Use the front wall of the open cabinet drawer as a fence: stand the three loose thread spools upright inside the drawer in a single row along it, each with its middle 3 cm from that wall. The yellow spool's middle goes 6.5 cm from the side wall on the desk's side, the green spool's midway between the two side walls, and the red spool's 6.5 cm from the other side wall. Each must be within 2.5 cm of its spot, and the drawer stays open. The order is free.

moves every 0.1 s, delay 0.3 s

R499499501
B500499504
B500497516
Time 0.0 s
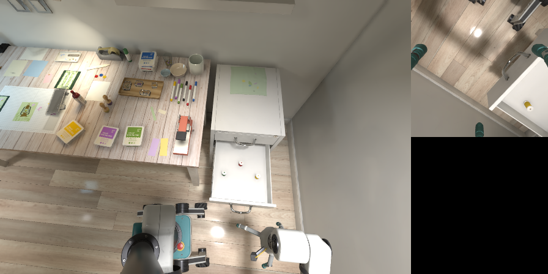C565 R556718238500600500496500600175t500404700i583548700m417548700e557681157

B500495532
B500493548
B501491560
B501489569
B501488574
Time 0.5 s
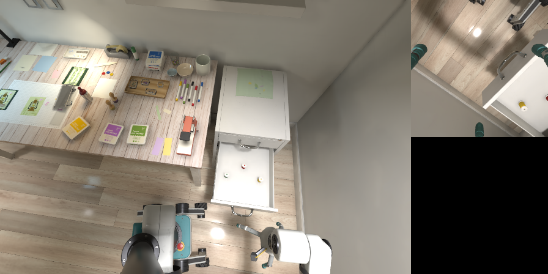C565 R556718238500600500496500600175t500404700i583548700m417548700e557682157

B500488574
B501489570
B501491562
B501493550
B500495535
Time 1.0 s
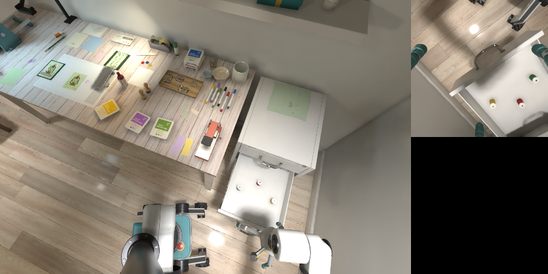C565 R556718238500600500496500600175t500404700i583548700m417548700e557682157

B500497519
hold
hold
hold
hold
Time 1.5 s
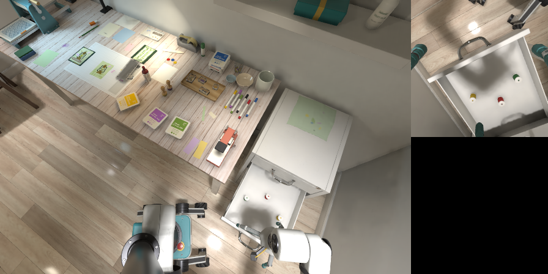C565 R556718238500600500496500600175t500404700i583548700m417548700e557681157

R507508505500499500500t500503500i497499500m503499500e501492495
R516517509500498500500t500509500i492496500m508496500e503483493
R526527513499496500500t500512500i490494500m510494500e505477493
R532532515500496500500t500511500i491494500m509494500e505478497
R534535516500495499500t500511500i491494500m509494500e504489502
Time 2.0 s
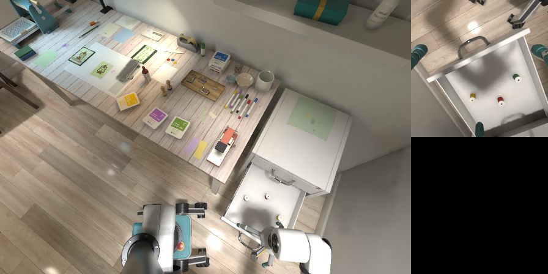C565 R558721239500600500495500600170t500408700i579546700m421546700e558679156

R534535516501496499500t500511500i491495500m509495500e502500507
R533534516501495499500t500511500i490495500m509495500
R531533515500496499500t500511500i490495500m510495500
R530532514500496499500t500511500i490494500m510495500
R529531514500496499500t500511500i491494500m510494500
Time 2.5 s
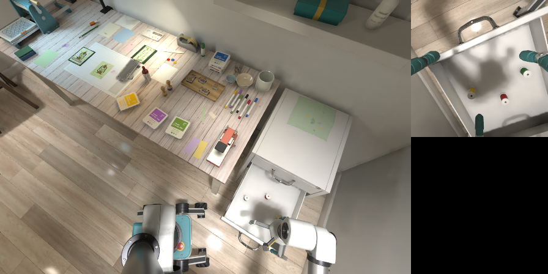C565 R572735245499600500489500599132t500428700i563536700m437536700e559675159

R527529514501496499500t500511500i490494500m510494500
R526527513500496499500t500511500i490494500m510494500
R524525512500496499500t500511500i490494500m510494500
R523523511500497500500t500512500i490494500m510494500
R521521510500497500500t500512500i490494500m510494500
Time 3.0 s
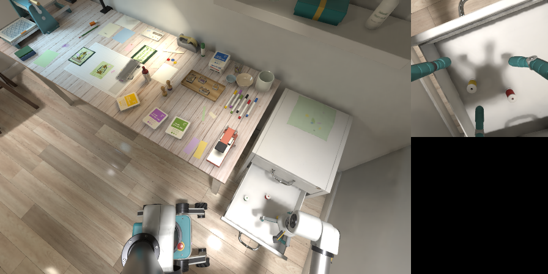C565 R584748251500600500483500599095t500447700i547527700m453527700e560679166

R519519509t500512500i489494500m510494500
R516517509500498499500t500512500i489494500m511494500
R514515508500498499500t500506500i491495500m510494500
R512513507501498499500t500505500m505497500
R511511505t500504499i496498499m503498499
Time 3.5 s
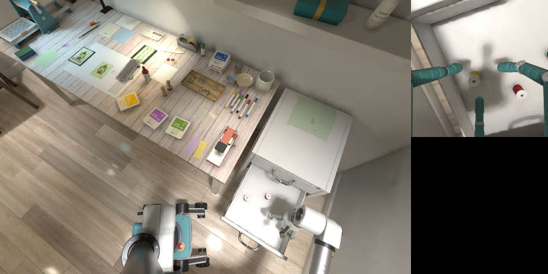C565 R593758255499600499479500598056t500467700i530517700m469518700e560682173

R508509504500499499500t500510498i490494497m509495497
R507507504500499499500t500501500i499500500m501500500
R506506504t500497501m498501501
R505505503500499500500i505503501
R504504503
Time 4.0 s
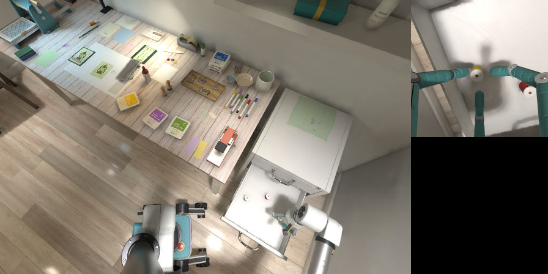C565 R598763257500600500477500597034t500476699i520511698m480512698e560683176

R503503503500499500500i501500500
hold
hold
R500499501
hold
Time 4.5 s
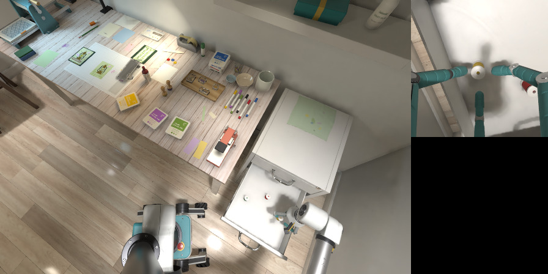C565 R600765258500600500475500597044t500472700i525514699m476514700e560684178

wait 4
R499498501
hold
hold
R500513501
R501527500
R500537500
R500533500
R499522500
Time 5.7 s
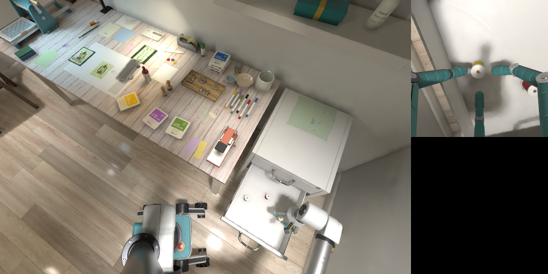C565 R600768258500600500476500597044t500472700i525514699m476514700e560686179

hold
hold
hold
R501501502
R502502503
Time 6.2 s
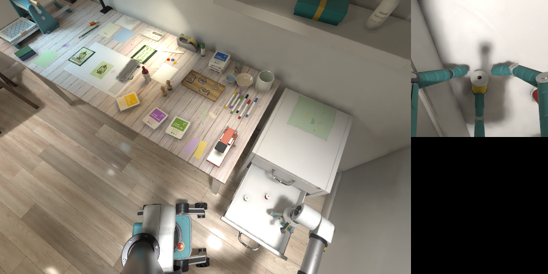C565 R601777258500600500476500597044t500472700i525514699m475514699e558690181

R503503505
R504503505
R504504505m501499500
R504504505m502499500
R504505504
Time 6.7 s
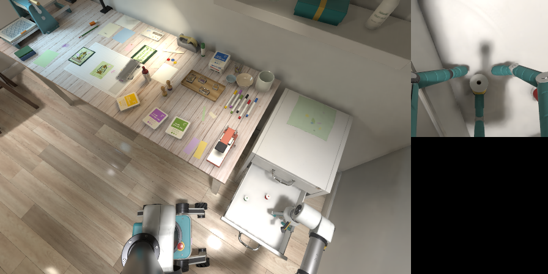C565 R602778259500600500475500597045t500472700i525514699m474515699e558690183

R504504505m501500500
R505501505
R505499506m499500500
R506495507
R506492509
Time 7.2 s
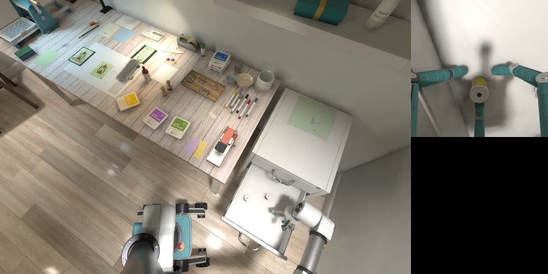C565 R604780261500600500475500597043t500472700i525514699m476514699e558690186

R506491508
R505493506
R503495504
hold
hold
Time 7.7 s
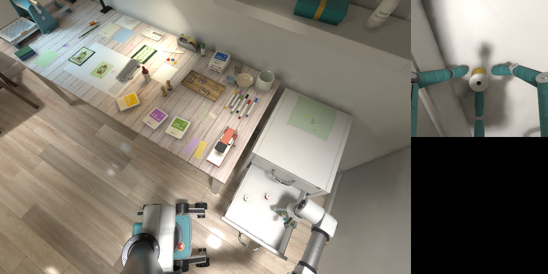C565 R606778264500600500475500597044t500472700i525514699m475514699e558688190

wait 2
R497499498
R495499495
R494499495
R496499497
hold
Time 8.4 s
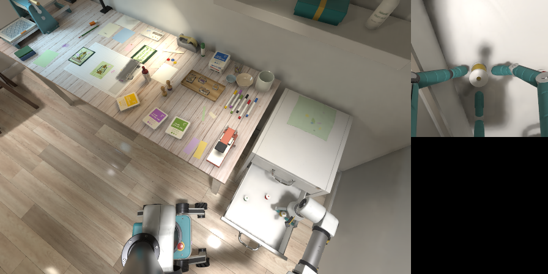C565 R607778264500600500475500597044t500472700i525514699m475514699e558688190

hold
Rt500503500i498499500m503499500
Rt500506500i496498500m504498500
Ri496498500m504498500
Rt500506500i496498500m504498500
Rt500506500i496498500m504498500
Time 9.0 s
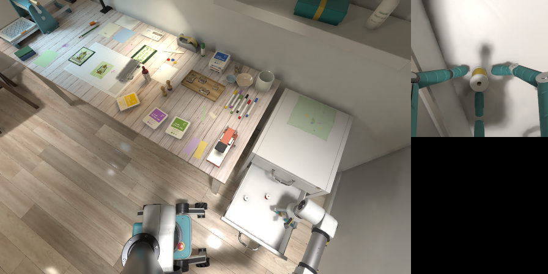C565 R606778263500600500476500597041t500473700i524514699m477513699e558689188

Rt500506500i496498500m504498500
Rt500506500i496498500m504498500
Rt500506500i496498500m504498500
Rt500506500i496498500m504498500
Rt500506500i496498500m504498500
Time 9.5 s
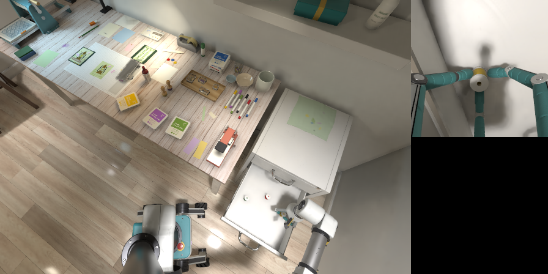C565 R606778263500600500475500597024t500484700i517510699m483510699e558689188

Rt500506500i496498500m504497500
Rt500502499i499499499m502499499
Rt500506497i492495497m508495497
Rt500511495i486491494m514491494
Rt500513495i482489493m517490493
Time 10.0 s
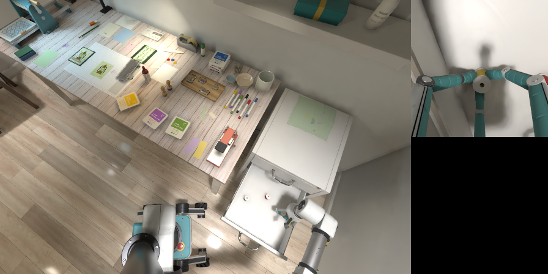C565 R606778263500600500475500597013t500491700i513508700m487508700e558689188

R499495500m517490493
R499491500i483491493
R499486500
R499484501
R499487501
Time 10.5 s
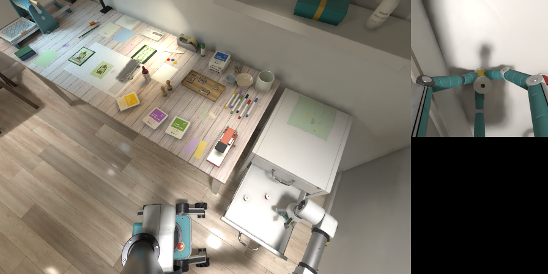C565 R605777263500600500475500597011t500493699i512507699m488507699e558688188

hold
hold
Rm518491492
hold
hold
